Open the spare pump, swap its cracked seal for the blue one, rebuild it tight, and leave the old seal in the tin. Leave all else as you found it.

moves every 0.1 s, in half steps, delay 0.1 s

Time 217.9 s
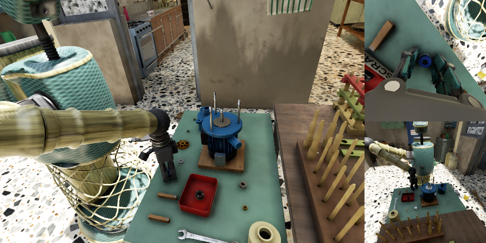C535 R471643379500600500475500597034e403527299

hold
hold
R501502502500500500494
hold
hold
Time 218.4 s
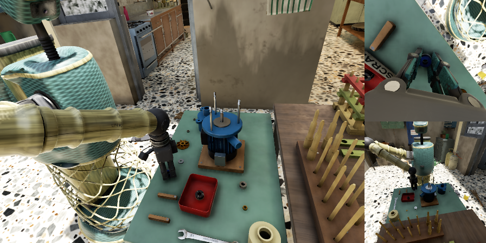C535 R471643379500600500475500597023e403526299

R500474500
R500440500e472478500
R501404502e459466500
R502382499e450456505
R502370499e448452509
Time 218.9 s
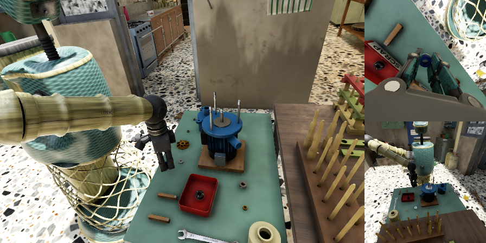C535 R472624379501600500475500597023e394519299

R501368502e452456509
R504366503e457458513
R509368504e466458517
R524374510e487460526
R543382515e509460536
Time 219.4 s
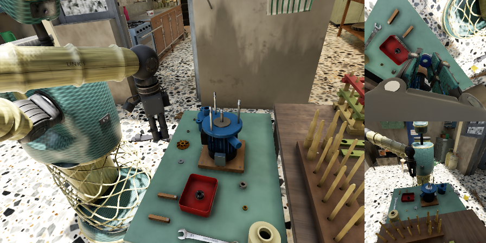C535 R474588380501600500475500597023e384508303

R571402524e541464548
R595424534e569470558
R613456542e591482564
R621480545e602492567
R627494546e607502568
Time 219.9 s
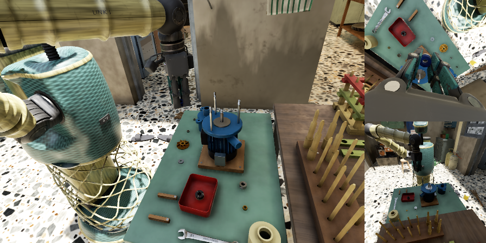C535 R499571389499600500475500597023e402501318

R624500545e603510569
R608508541499500498500e588514563
R587514532e572516551
R557534521e551520529
R529554511e533522509
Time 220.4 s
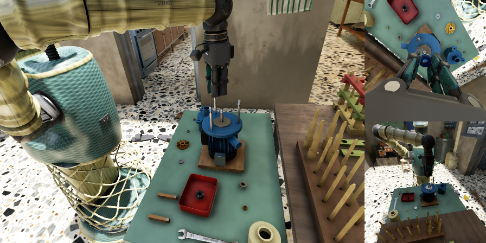C535 R524574398499600500475500597023e424505333

R511562503e519522496
R503556501
R500532500
hold
hold
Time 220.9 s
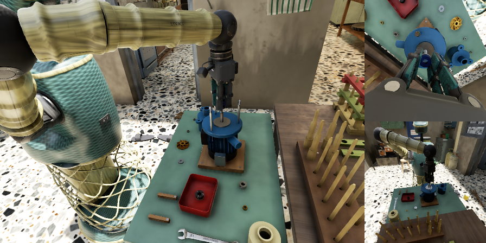C535 R526585398500600500475500597023e427509332

R500502500
R500504500
R498506501
R498508501
R500510500
R500510500
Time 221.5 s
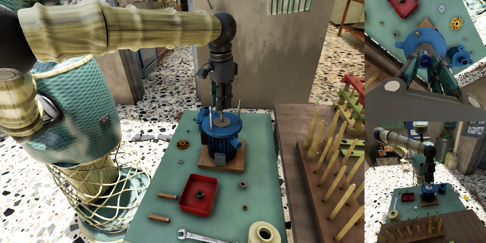C535 R525586398500600500475500597023e427509332

R501510502
R501510502
R500512500
R500512500
R500510500
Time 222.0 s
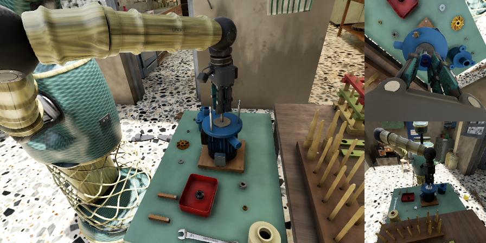C535 R525590398500600500475500597023e428510332

R500510500
R500510500
R500510500e504510495
R499510503
R498510501
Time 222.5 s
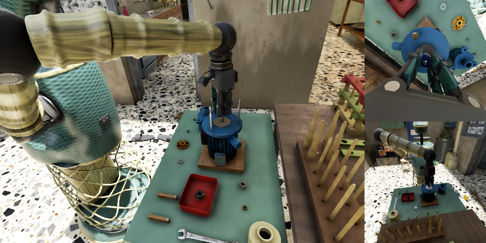C535 R526593398500600500475500597023e429512331

R498510501
R500510500
R500512500
R501512502
R500510500
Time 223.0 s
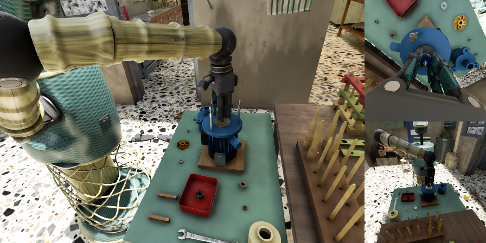C535 R525596398500600500475500597023e429512331

R500510500
R500512500
R500512500
R500510500
R500510500
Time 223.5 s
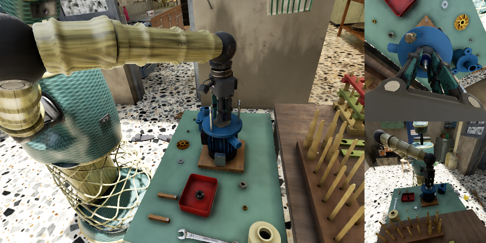C535 R526599398500600500475500597023e430513331

R498510501
R499510503
R501510502e504510495
R500500500
hold
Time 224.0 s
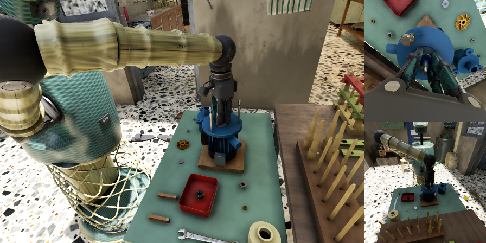C535 R525600398500600500475500597023e430514330

hold
hold
R501500502
hold
R500500500500500500519
R500500500e497494504
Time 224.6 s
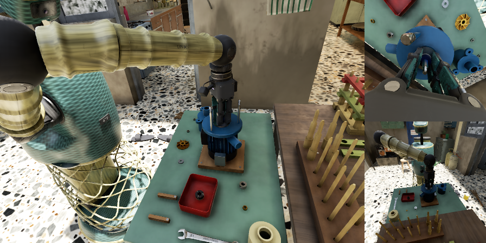C535 R526600398500600500475500597027e430514330

hold
hold
hold
hold
R500474500
R500446500
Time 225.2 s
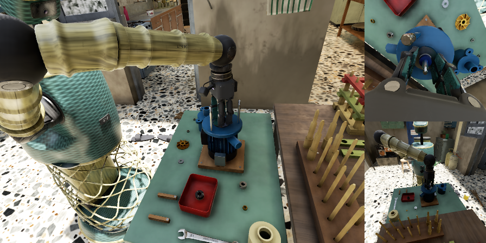C535 R525600398500600500475500597042e430512331

R499428503e485476506
R499424503e485478506
R502420499e484476509
R501418497e484476509
R503434485
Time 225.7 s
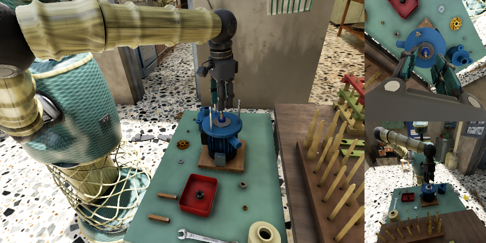C535 R526579398500600500475500597042e425506333

R510456465500500500506
R519478432
R527492405500500500510e491520468
R531506388e494532460
R531520384e496534461
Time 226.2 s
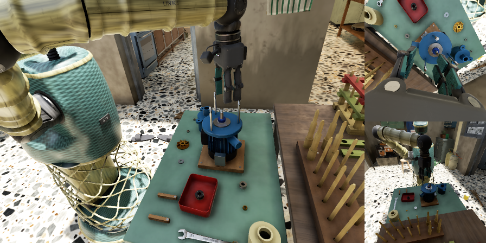C535 R530571381500600500475500597054e422508327

R526544399498500501503e501536465
R522566424498500501504e506540469
R516598450e509544472
R507618471e510546474
R502628487499500498500e515548478
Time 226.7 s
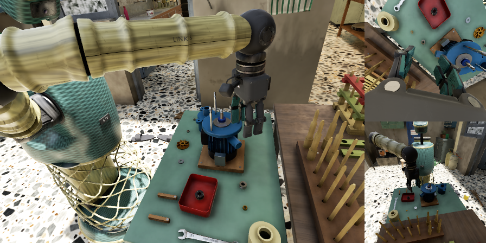C535 R536589360499600500475500597058e424520318

R502628499e518548483
R499626503e522550486
R498620501e521548488
R498594501e516538491
R498564501e513528495
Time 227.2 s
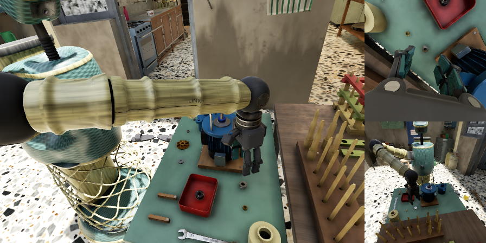C535 R536623358500600500475500597058e430533315

R499530503
hold
R500498500
R500498500
R500502500500500500489
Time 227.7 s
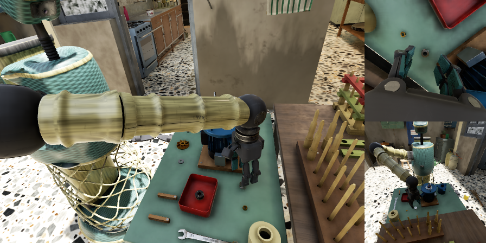C535 R536629359500600500475500597058e430535315

R500512500
R500524500500500500482
R500542500
R498554501
R499552503e511528496
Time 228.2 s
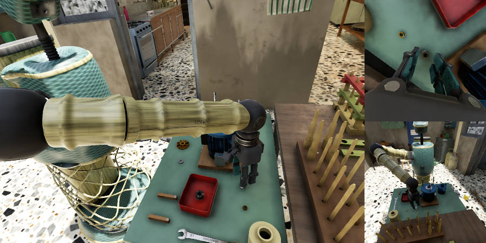C535 R536636358500600500475500597035e432538315

R501538502
R500522500
R500510500
hold
hold
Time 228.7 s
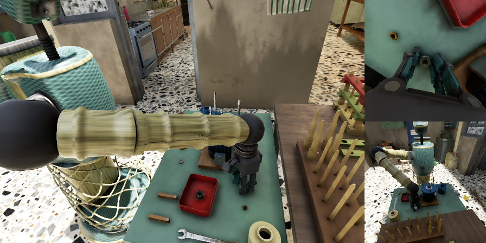C535 R536643359500600500475500597035e434541314

R500500500500500500478
hold
hold
hold
hold
R500500500500500500492
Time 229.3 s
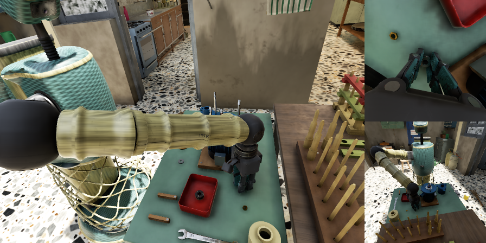C535 R536643359500600500475500597019e434541314

hold
hold
R501474502
R501444502
R499410503e480462502
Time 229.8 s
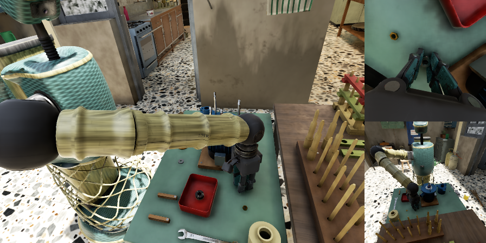C535 R537640358500600500475500597019e432538315

R498392501e476458502
R500380500e476452506
R503376501e478450510
R501376502e480452513
R500380500e481454515
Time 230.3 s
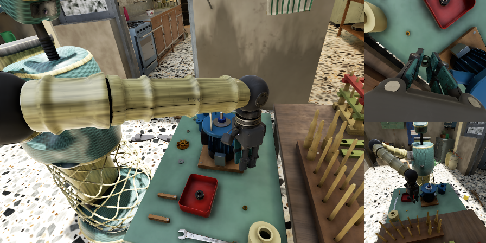C535 R536609359500600500475500597019e426525316

R498378505e483454519
R498380513e485454522
R493394533e490456526
R486414553e494458531
R480438580e498460533
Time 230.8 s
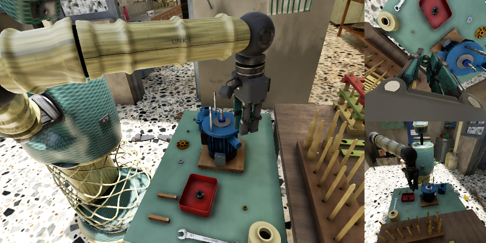C535 R535578364500600500475500597019e422513323

R474462597e501466534
R471482608e506470536
R470496611e509474536
R475506594e510482531
R482518570e513492523
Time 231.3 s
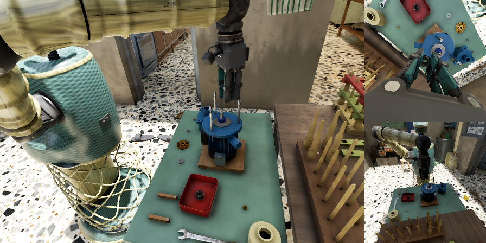C535 R528571391500600499475501597019e423505332

R488536541e512504509
R493554520e512514498
R499558507e512518493
R501552502e511518491
R500530500
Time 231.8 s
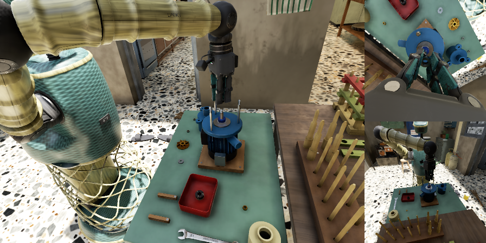C535 R526583399500600500475500597019e427508333

hold
hold
hold
hold
R500502500
R500506500
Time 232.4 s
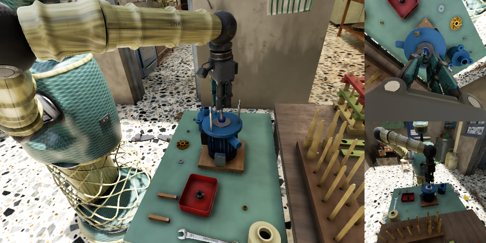C535 R526585399500600500475500597019e427508332

R500508500
R500510500
R500510500
R500510500
R500510500
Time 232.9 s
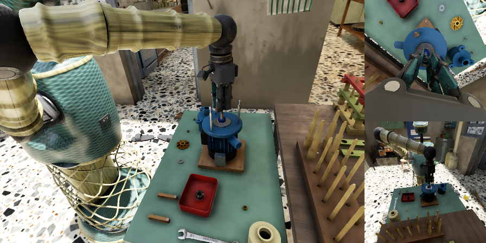C535 R526588398500600500475500597019e427509332

R498510501
R499510503
R501510502
R500510500
R500510500
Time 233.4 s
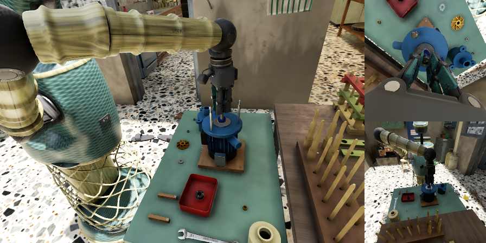C535 R526591399500600500475500597019e428509332

R500510500
R500510500
R500510500
R500510500
R500510500
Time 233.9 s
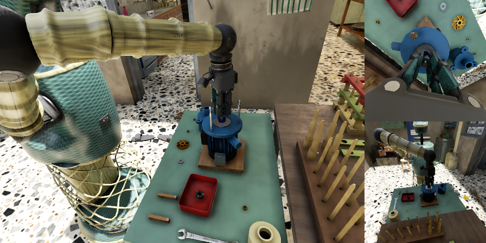C535 R526593398500600500475500597019e429510332

R498510501e504510495
R498510501
R500510500
R501508502
R501510502
